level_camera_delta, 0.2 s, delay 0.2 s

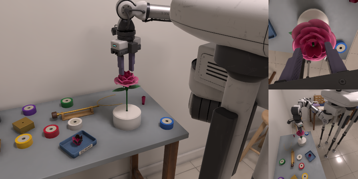R -27 340 820, 0 100 -1, 69 0 72, 42. Base. Camera 588, 0 46 89, 100 -1 0

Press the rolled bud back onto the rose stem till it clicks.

R503478558500500500494
